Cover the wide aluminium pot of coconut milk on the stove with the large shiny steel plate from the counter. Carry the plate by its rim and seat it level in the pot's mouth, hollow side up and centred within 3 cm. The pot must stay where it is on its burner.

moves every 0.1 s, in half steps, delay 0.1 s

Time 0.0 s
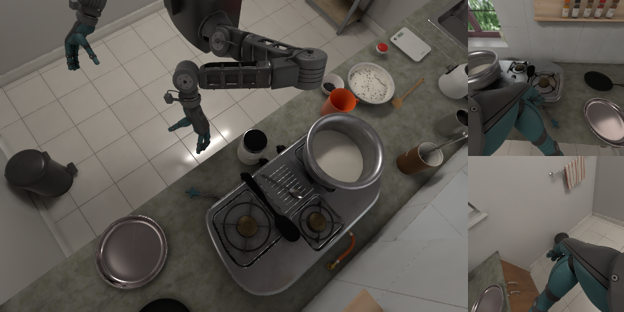C570 R395707401522560423410543507096t515488623i521606624m504606625r487607622e361695508 L487710336454585473418472550096t515512623i521394624m504394625r487393622e577659374

hold
B502500503
B508500511
B517500523
B526500536
B534500547
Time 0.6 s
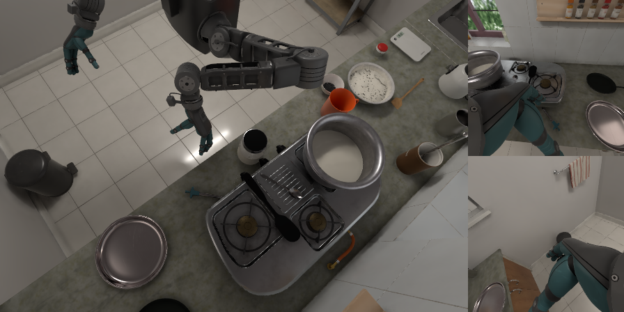C570 R395707395526560424410543503096t515488623i521606624m504606625r487607622e358695503 L490710333455585471416472546096t515512623i521394624m504394625r487393622e577659375

B541498557
B548496565
B554493572
B558490577
B561486581
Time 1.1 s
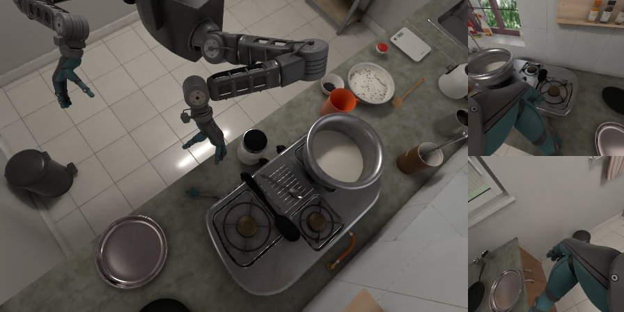C570 R397707362542560431411543483096t515488623i521606624m504606625r487607622e338695462 L502710323463585462408471527096t515512623i521394624m504394625r487393622e579659382

B561482583
B560479584
B557476582
B553474578
B548473572
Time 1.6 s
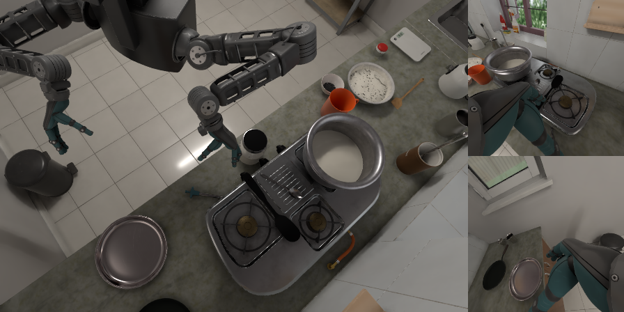C570 R403707325560560447420543458096t515488623i521606624m504606625r487607622e319695404 L515709318475585453404471499096t515512623i521394624m504394625r487393622e573659397

B541474565
B534476557
B526479547
B519483536
B513488525
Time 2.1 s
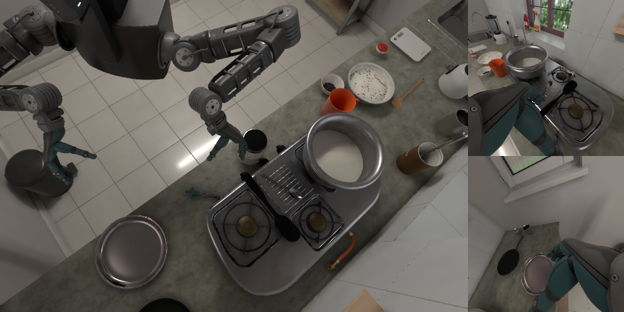C570 R410707306570560460430543442096t515488623i521606624m504606625r487607622e312695362 L521709322486585449406471479096t515512623i521394624m504394625r487393622e561659411

B507494513
hold
hold
hold
hold
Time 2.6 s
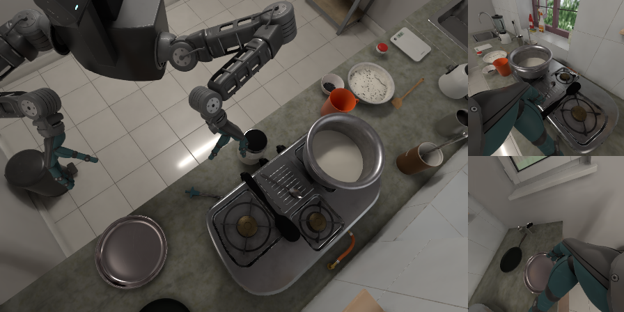C570 R412707303571560462432543440096t515488623i521606624m504606625r487607622e311695354 L522710323487585448407472476096t515512623i521394624m504394625r487393622e558659414

hold
hold
Li501500500r500513502
Li502500500m501500500r501546492
Lm502500500r502562468
Li502500500r502551450
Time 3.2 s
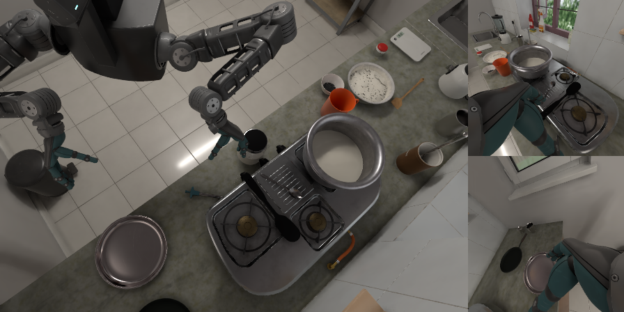C570 R411707303571560462432543440096t515488623i521606624m504606625r487607622e311695354 L522710323487585448407472476096t515512623i522395624m504394625r488410623e558659414

Lr502524456
hold
hold
Lr500499495
Lr500499496
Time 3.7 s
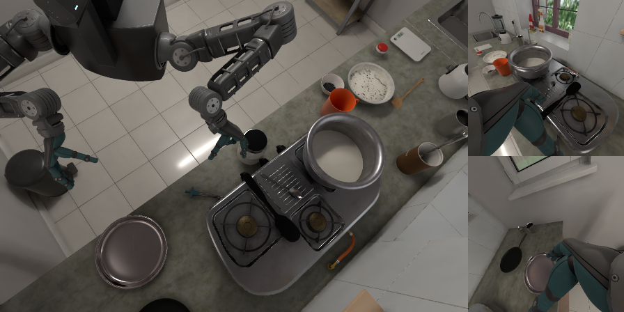C570 R411707303571560462432543440096t515488623i521606624m504606625r487607622e311695354 L522710323487585448407472476096t515512623i524395624m506394625r490461570e558659414

Ri501500500r500487501
Ri502500500m501500500r500460494
Rm502500500r502439468
Ri502500500m502500500r503448451
Rr503474452
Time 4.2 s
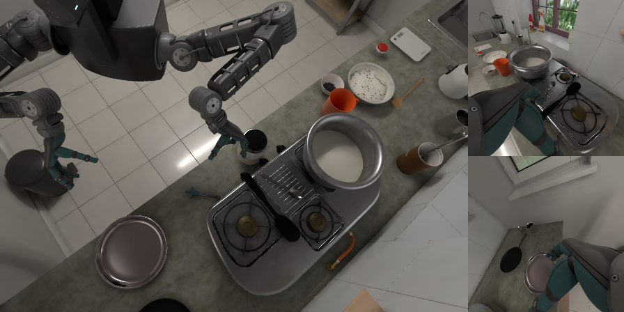C570 R411707303571560462432543440096t515488623i523605624m505606625r487566615e311695354 L522710323487585448407472476096t515512623i524395624m506394625r490460566e558659414

hold
Rr500500490
Rr500500497
Le508520494
Le518546484
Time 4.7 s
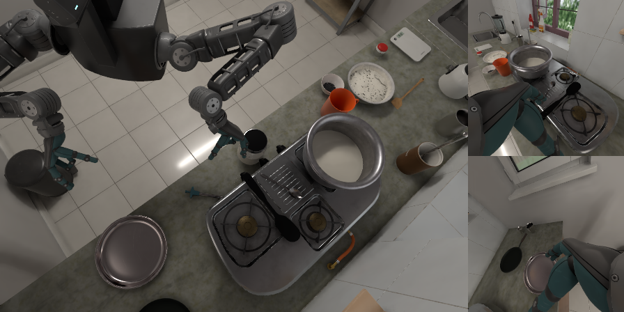C570 R411707303571560462432543440096t515488623i524605624m506606625r490540567e311695354 L522710323487585448407472476096t515512623i524395624m506394625r490460566e558659414

Le523560480
Le520558480
Le516554481
Le513550480
Le508542481
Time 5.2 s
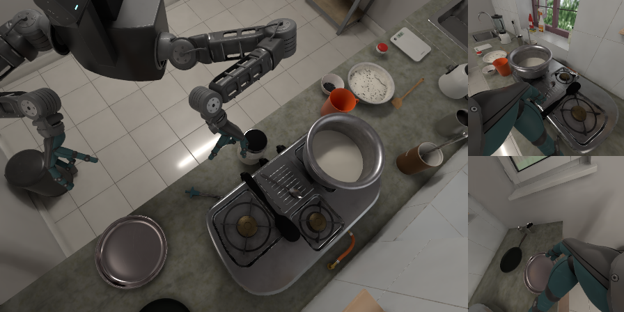C570 R411707303571560462432543440096t515488623i524605624m506606625r490540566e311695354 L522709323487585448407471476096t515512623i524395624m506394625r490460566e562671410

Le507540482
L500502500e505532486
Le504528489
Le502522489
Le502522489
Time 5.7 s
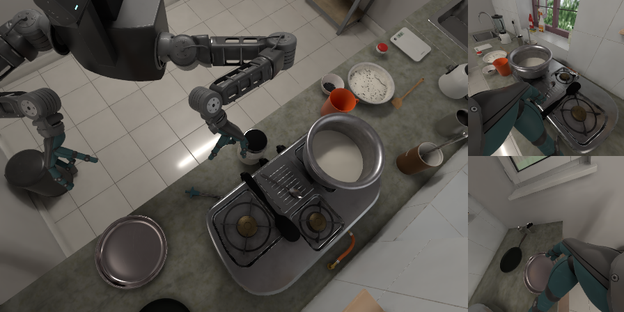C570 R411707303571560462432543440096t515488623i524605624m506606625r490540566e311695354 L522710323487585448407471476096t515512623i524395624m506394625r490460566e564680407

Le502522489
L497500500
Le503518490
hold
Rt500501500i500499500m500499500 Lt500499500i500501500m500501500e502518493
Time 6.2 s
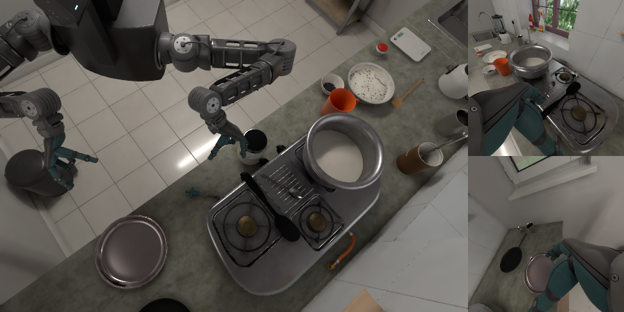C570 R411707303571560462432543440096t515488623i524605624m506606625r490540566e311695354 L522710323487585448407472476096t515512623i524395624m506394625r490460566e564685404

R498504494500502500500t500512501i500485501m500488500 L494506489t500488501i500515501m500512500
R494512482502504499500 L484512475500502503500
R488522467504510499500t500514501i500487500m500488500 L469522456499504506500t500486501i500513500m500512500
R482532453506514498500t500511500i500489500m500488500 L455532439496504508500t500488500i500511500m500512500
R479540446508516497500t500511500i500495500m500488500 L445538426494504509500t500489500i500505500m500512500e487506420
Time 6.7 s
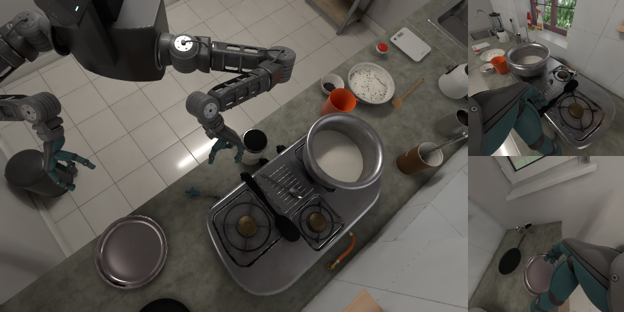C570 R410709300570560461430544443078t515500624i524590625m506595625r490540566e311697354 L519712319485584448407470477077t515500624i524410625m506406625r490460566e564688398

R479544441508518497500t500506500i500495500m500495500e500508500 L440544420494506509500t500494500i500505500m500505500e481504417
R479546441506518498500t500505500i500498500m500496500e511514494 L442546419496506508500t500499500i500501500e476506421
R479548441506518498500t500507500i500495500m500497500r500500499e512522493 L442548419494506509500t500493500i500505500m500502500r500500499e475510424
R477552442509518498500t500499500i500499500m500499500r500500499 L443548420494506509500t500501500i500501500m501500500
R477550442508518497500t500507500i500496500m500496500r500500499 L443550423494506509500t500492500i500504500m500505500
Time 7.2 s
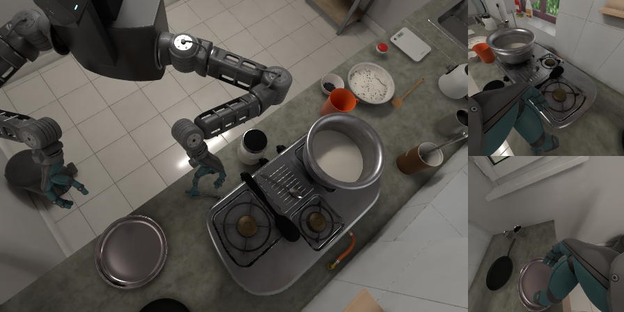C570 R405720285565561455424549457057t515511624i524583625m506584625r490540566e313701353 L504723298476581446409462483059t515490624i524417625m506415625r490460566e559690377

R480554443508518497500t500498500i500501500m501500500r500500501 L444554422494506509500t500501500i500499500m500502500
R480558443508518497500r500500501 L445556424494506509500r500500501
R481560444506518498500m500501500 L447560425494506509500
R479562446506518498500 L448562427494506509500
R480566447506518498500 L449566428494506509500
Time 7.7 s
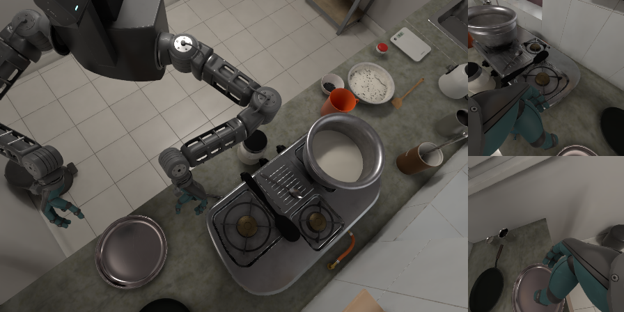C570 R399734270559563449420553473055t515512624i524582625m507582625r490540566e318706350 L489736278467576444412454489055t515488624i524418625m506418625r490460566e550695361

R482570449508518497500 L450570430494506509500
R482576453508516497500 L451574434493506508500
R482580453506516498500 L456578438495506506500
R483588458504516499500 L460586443496504508500e456530465
R487592462504514499500 L463590448496504508500
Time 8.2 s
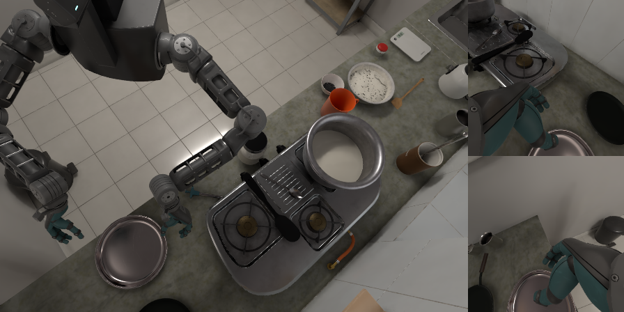C570 R394753257552565445418556489056t515511624i524582625m506582625r490540566e325712348 L476754261459571443415447496055t515488624i524418625m506418625r490460566e539703349

R487594470504510499500 L470590457496504505500
R489590476504508499500 L476590468498504504500
R492584483502506499500 L485582476498502504500
R497572490502504499500 L492572486
R498558494 L498556494498500501500
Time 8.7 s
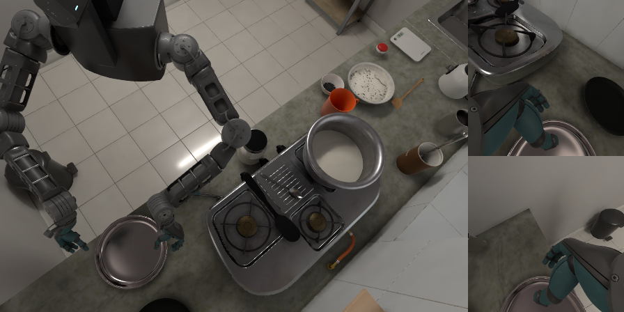C570 R392776249548567443418557498056t515511624i524582625m506582625r490540566e334720347 L468776250454568443418443499055t515488624i524418625m506418625r490460566e529712343

R500542497500502500500 L499540498
R500526500 L499524498
hold
R500502500
hold
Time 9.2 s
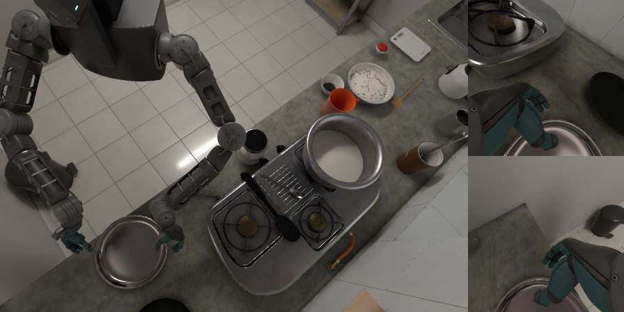C570 R392786248547567443418558499056t515511624i524582625m506582625r490540566e337723347 L467786249453567442418443500055t515488624i524418625m506418625r490460566e526716342

Rt500502500i500499500m500499500 Lt500499500i500501500m500501500
R501510502t500505500i500495500m500495500 L501510502t500495500i500505500m500505500
R504526502 L502524503
R506544505t500505500i500495500m500495500 L501538504i500505500m500505500
R508552504t500504500i500495500m500495500 L498546504t500496500i500505500m500505500
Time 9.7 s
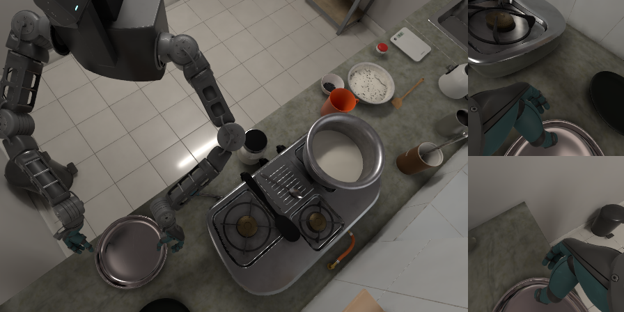C570 R392789249547567443418557499048t515515624i524578625m506578625r490540566e338724348 L468789249453567442418442500047t515484624i524422625m506422625r490460566e526717342

R506554501t500504500i500495500m500495500 L495550504t500496500i500505500m500505500
R504550499t500504500i500495500m500495500 L496548501t500496500i500505500m500505500
R503542500t500504500i500495500m500495500 L497540500t500496500i500505500m500505500
R506532501t500504500i500495500m500495500 L494534499t500496500i500505500m500505500
R506526501t500504500i500495500m500495500 L494524499t500496500i500505500m500505500
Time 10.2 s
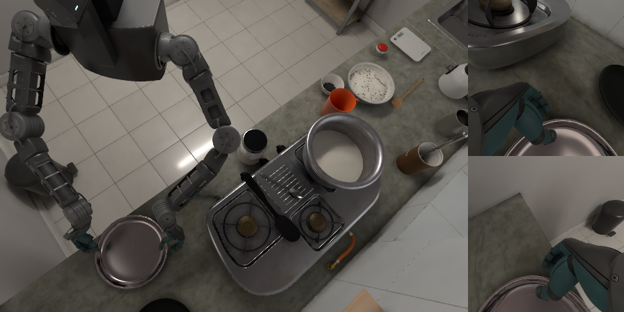C570 R394801249547567443418558499035t515521624i524570625m506571625r490540566e344729348 L467801250453567442418442499034t515479624i524429625m506430625r490460566e522722342

R507520500t500504500i500495500m500495500 L493518500t500495500i500505500m500505500
R509512498t500505500i500495500m500495500 L493514500t500495500i500505500m500505500
R509508498t500505500i500495500m500495500 L492510499t500495500i500505500m500505500
R507506500t500505500i500495500m500495500 L492506499t500495500i500505500m500505500
R508504501t500505500i500495500m500495500 L491504502t500495500i500505500m500505500
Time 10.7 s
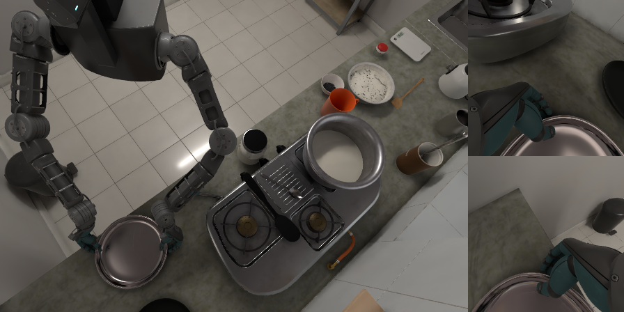C570 R395806249547567443418558500021t515527625i524563626m506563626r490540566e348730349 L465804249453567442418442499020t515472625i524437626m506437626r490460566e519724342

R508504501t500505500i500494500m500494500 L491504502t500495500i500506500m500505500
R507506500t500505500i500499500m500494500 L493504500t500495500i500506500m500505500
Rt500505500m500494500 L496504498t500495500i500501500m500505500
R504504499t499505500m500494500 L497504500t499495500m500501500
Rt499505500m500499499 Lt499495500m500499500
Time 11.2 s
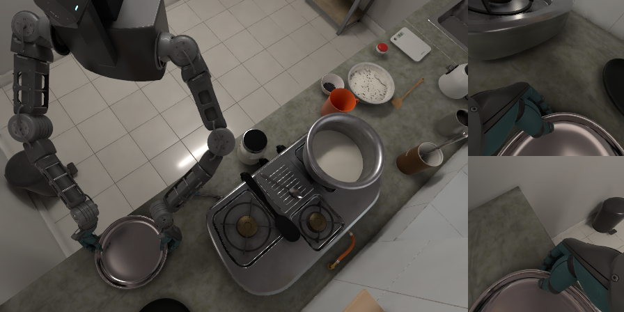C570 R397807249547567443418557500009t516535625i524560626m506556626r490540566e350731349 L464806249454567442418443499007t516465625i524442626m506444626r490460566e518725341

R503502500t500505500 Lt500495500
Rt500505500 Lt500494500
Rt500502499i500498499m500498499 Lt500496499i499504499m500502499r500500499
Rt501510496i499493498m500493497r500500498 Lt501486494i498510497m500508497r500500498
R500494500t503522490i498487496m499487494r500500497 L498496501t503475487i497515494m499514493r500500497
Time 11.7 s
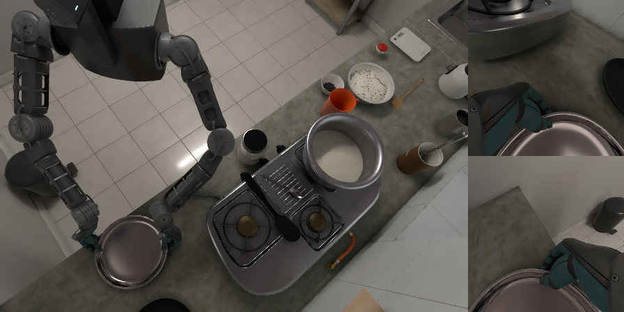C570 R397807249547567443418557500003t515540624i524559625m506556626r490540566e350731349 L463806249454567442418443499001t515459625i524442626m506444625r490460566e517725341

R500484500t505533482i497483493m498481490 L497486500t505468481i497517492m499517490r500500497
R500464500t504529485i497486494m498483491r500500497 L499464498t503476488i498512495m499513493r500500497
R500446500t504531483i497486494m498482490r500500497 L500446497r500500497
R497424500 L497426500t504473486i497512495m501514493r500500497
R494408505r500500497 L495408504t503476488i498511496m499513494r500500497
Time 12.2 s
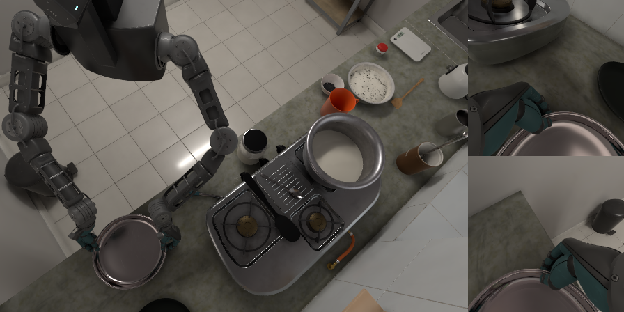C570 R397799249547567443418557499000t516543623i524555624m508555625r490540562e347729348 L463798250453567442418443499000t516457623i524445625m507445625r490460561e520723341

R492396509 L492396506t503473486i497512495m497515492r500499497
R491396512500502500500i497487494r500501497 L490396507500502500500t503470483i497514494m496516490r500499497e523456498
R490398517e460468500 L489398508e520454497
R486398521500504500500 L486398511500504500500t503470483m497517490r500499498
R482400526500504500500r500501498 L482400516500504500500m500516491
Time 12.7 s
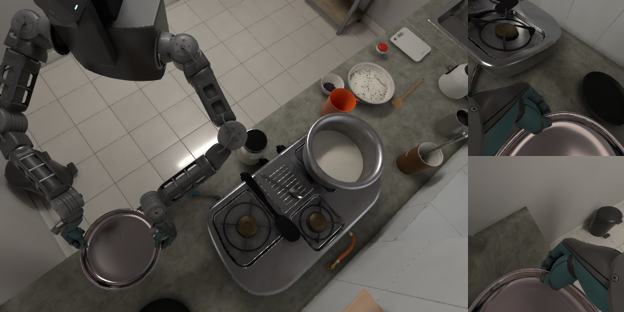C570 R395774253547567442418557500000t516543623i523556624m507555625r490541558e335720347 L461772252453567443418443501000t515457623i523445625m504446624r490459557e526712341

R482400529500504500500 L479402518500504500500
R478404534500506500500 L477404520500504500500r500498499
R476406538500506500500 L474406522500506500500
R472410543502506499500 L468408527500506500500
R468414547502506499500 L462414533501506502500
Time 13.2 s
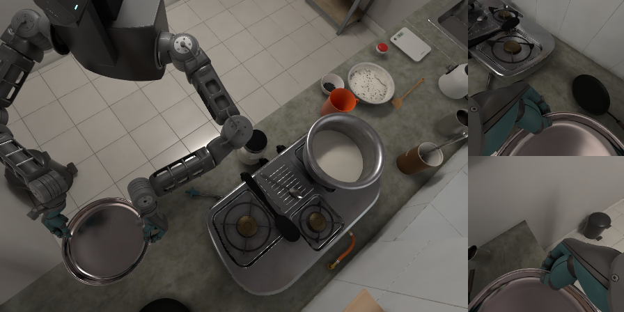C570 R389749261544567440418557504000t516543623i523555624m507555625r490542556e324711349 L455748258450567445418443505000t516457623i523445625m508445625r490457555e529704341

R464422549500506500500 L460422537501506502500
R464434552500504500500m497481489r500501500 L460434540
R466446551 L460446540498502501500t502471484m497517490
R466458545502502499500 L462458539498502501500
R472470539 L466470535500502500500
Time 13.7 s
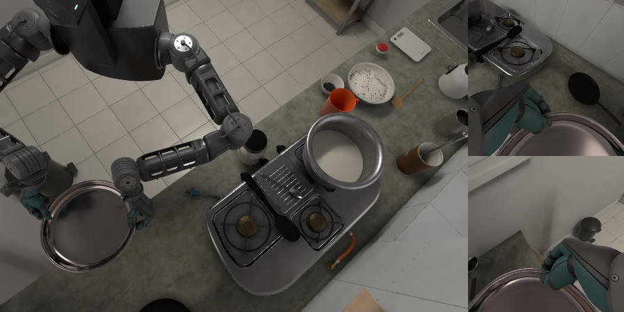C570 R380732274541567438418557507000t516543623i523556624m508555625r490543556e313705354 L446731268448567447418443508000t516456623i523445625m506445624r490456555e527697339

R477480532500502500500 L471478532
R486488521 L478488521
R493494508
hold
hold
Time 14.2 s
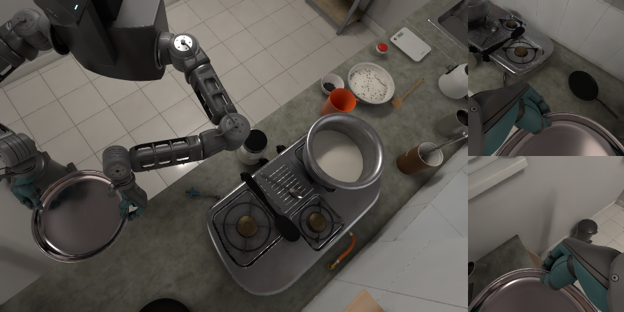C570 R375728280541567438418557508000t516543623i523556624m508555625r490543556e307703358 L441727274448567447418443508000t515456623i523445625m505445624r490456555e525696337

hold
B498502502
Rt503530483i498488495m497480488 B494506509
R504502499 B488512520
Lt502472484i498514494 B482518531
B476525540
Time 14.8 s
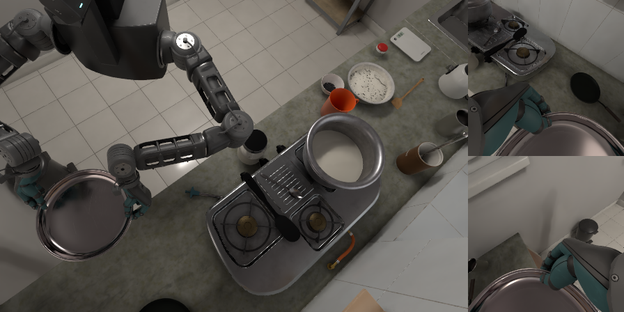C570 R380727281542567439418557506000t515543623i523556624m506555625r490543556e311703358 L447727276449567446418443506000t515456623i523445625m505445624r490456555e530696342

B471532549
B467539557
B465545564
B463551570
L500500500 B463556575
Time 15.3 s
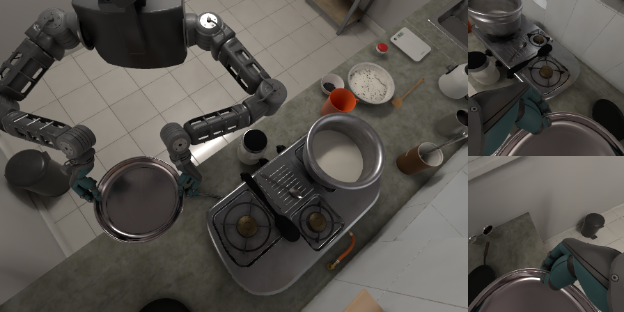C570 R424728289552567448418557491000t515543623i523556624m506555625r490543556e342703352 L491727297460567438418443491000t515457623i523445625m505445624r490456555e560696376

Rt503529484 B464562578
Lt501472485i498513494 B466566580
B469568580
B474568580
B479568578
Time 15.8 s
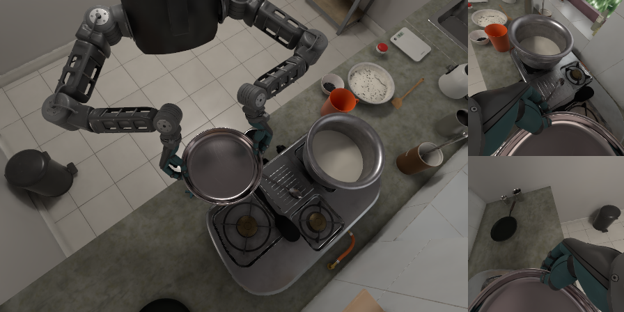C570 R494728314565567464424557469000t515543623i523556624m506555625r490543556e398703351 L556727339478567429424443469000t515457623i524445625m505445624r490456555e601696434

B484565575
B488561569
B492556563
B496549556
B498542549
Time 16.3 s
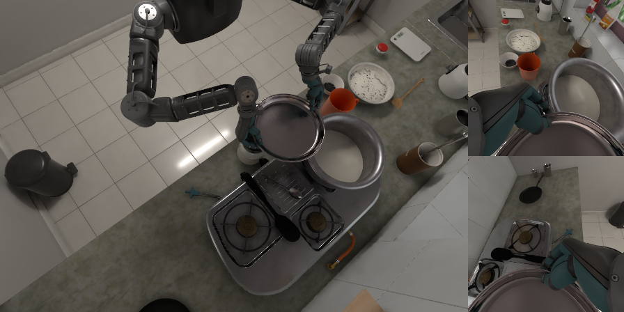C570 R557728346572567482434557451000t515543623i523556624m506555625r490543556e454703358 L611727386497567426434443451000t515457623i525445625m505445624r490456555e630696489

B500533540
B501525530
B501516520
B500508509
hold
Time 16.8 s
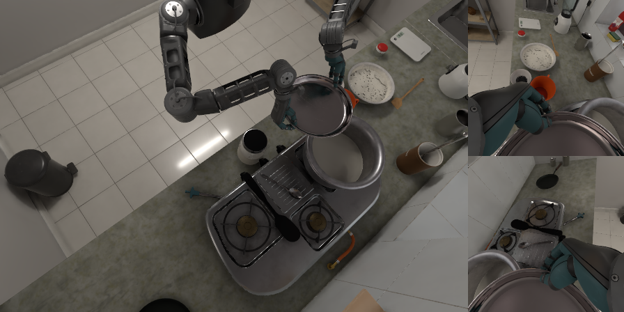C570 R588728365574567491441557443000t515543623i523556624m506555625r490543556e484703363 L635726412507567426441443443000t515457623i525445625m505445624r490456555e641696517

hold
hold
hold
Rt502528485m498480487
hold
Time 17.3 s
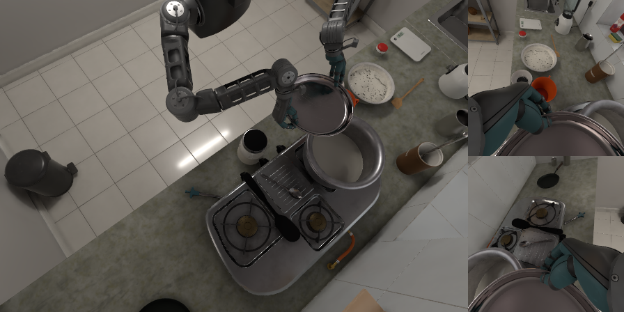C570 R588728366574567491441557442000t515543623i523556624m506555625r490543556e484703364 L636727413507567426441443442000t515457623i525445625m505445624r490456555e641696518

hold
R512498486 L512498486t500473485i496513494m500517490
R524498469 L527498470
R540498450 L541498452
R549498441 L549500441
R554500432 L555500434
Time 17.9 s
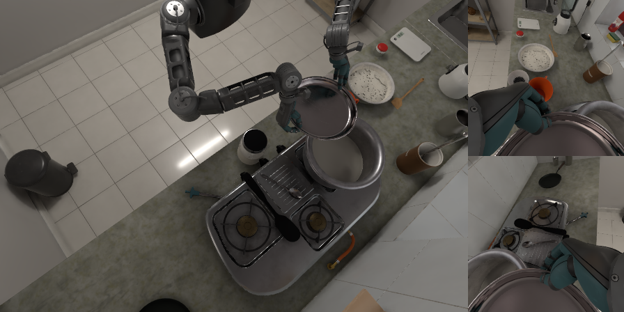C570 R593728360574567492441557442000t515543623i523556624m507554625r490543556e487703364 L640726407507567426441443443000t515457623i523445624m506445624r490456555e640695514

R559500426 L562500426
R564500422 L567500423
R564500422 L565502424
R559502426500500500500 L562502429
R554506432 L558504434502498499500
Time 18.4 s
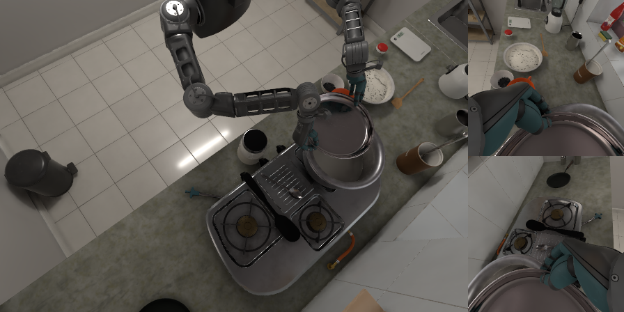C570 R608728342574567492441557443000t515543623i523556624m507554625r490543556e500700367 L655727389506567426442443443000t515457623i523445624m506446624r490456555e635694498

R547512440 L551508442
R540516447501502502500 L546516451
R528524461 L534526465500500500500
R520532473 L525532476
R508534484498500501500i498489496m498480488 L513534488
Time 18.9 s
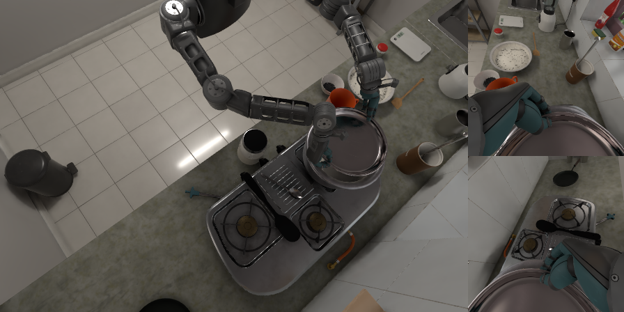C570 R620732328573568493441557444000t515542623i523555624m507554624r490543556e515697374 L667730375506568427442443442000t515457623i523446624m506446624r490456555e626693482

R501530492 L506532495
R499522496 L503522500
R499514498 L504514502
R499506498
hold
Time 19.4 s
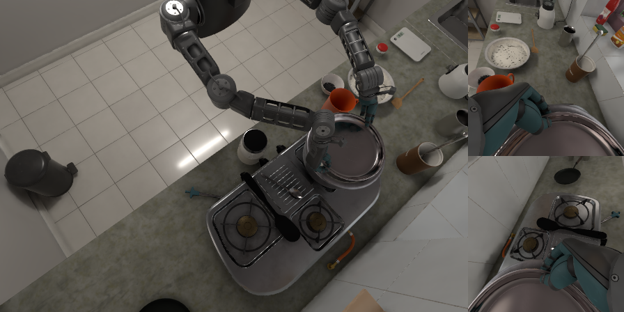C570 R621739326573568493441557443000t515542623i523555625m505554624r490543556e517699376 L668737373506568427442443442000t515457623i523446624m506446624r490456555e624696480

hold
hold
L502496503t499485494i499507498m500509496
L504494505t500501500i500501500m500501500
L506492505t500502500i500498500m500498500
L508492507t500503500i500496500m500496500
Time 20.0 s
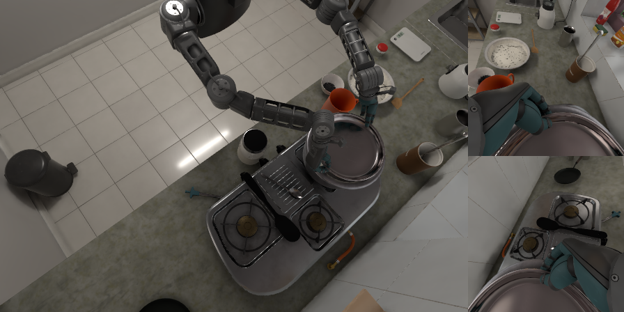C570 R621739326573568493441557443000t515542623i523555625m505554624r490543556e517700376 L668737373506568427442443442000t515460624i523445625m506446624r490456555e624696480

L509494508t500510500i501488500m500488500r500501502
L509494508t501514500i500486500m500488501r500503506
L508494507t501512500i500491500m500491500r500503507
L508494507m500496501r500502507
Lt500502500i500501500r500501505
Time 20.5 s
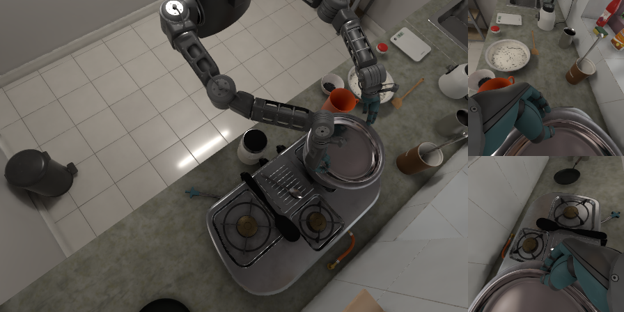C570 R621739326572569492440557443000t514542623i523554624m505554625r490543556e516699376 L670736375506568427442443442027t515474624i523431625m506432625r490459561e626695481

hold
L500500500t500500501r500500502
R504498502502500499500
hold
hold
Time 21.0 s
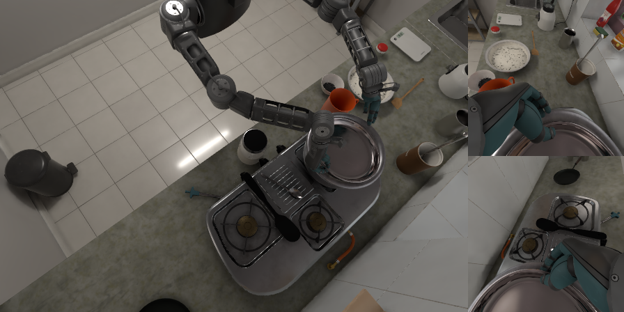C570 R620739326572569492440557443000t514542623i523554624m505554625r490543556e517699376 L671735375506568427442443442028t515475624i524432625m506432625r490460566e626695482

hold
R502496503t502520491i499494497m500486492 L504490505
R501494502t500505498i500499499m500497498 L506478511
R499492498t500498500i500502500m499501500 L507462520
R496492495t499497500i500504500m497503500 L503454528
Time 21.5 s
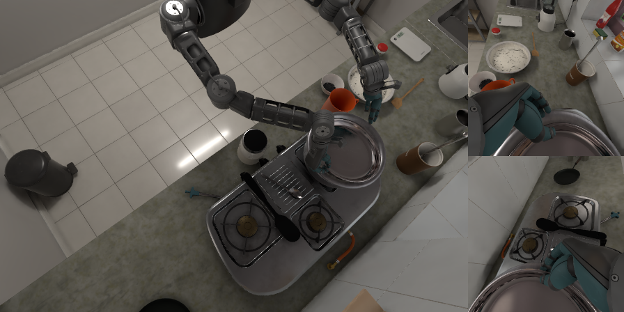C570 R621738326572569492440557443000t515541624i524555624m508556625r490543556e517699376 L671733377506568427442443442028t515475625i524432625m506432625r490460566e627694483

R495492494t500492500i500507500m499505500r500500501 L496452538
R491494492t500485500i501514500m500513499r500498505 L488454547501500502500
R486496488t501487501i500515501m500513500r500497506 L478458551
R481496482i499513500m500508500r500498507 L472462553
R478496477i499502500m501501500r500499505 L468470554
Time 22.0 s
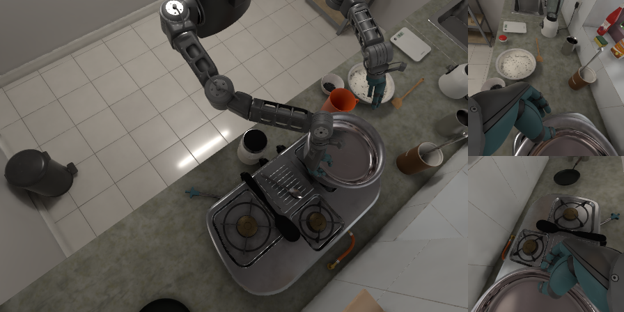C570 R618737323573568493440557444029t515527624i524571625m506570625r490541561e515699375 L669721388506568427442443442028t515475625i524432625m506432625r490460566e633690494

R478494477i500496500m501498500 L468472554
R484484485r500500502 L467476552
R494472495 L466480548
R510468510i500498500m500499500 L471484542
R522478523 L474488535
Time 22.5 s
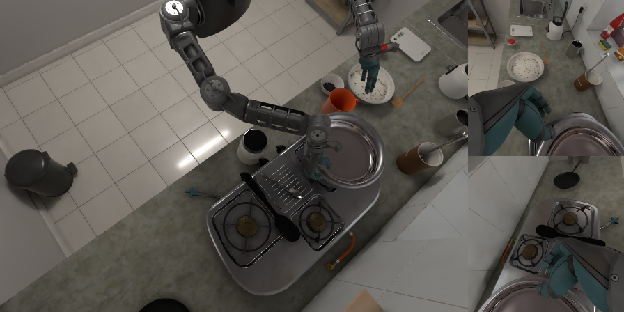C570 R615733320573568492441557443029t515525625i524569625m507569625r490540566e512697372 L660714401506568427442443442028t515475625i524432625m506432625r490460566e639689508

R531500532 L480490527
R534522532 L484494522
R534534532 L491496512
R533534530
R521522522
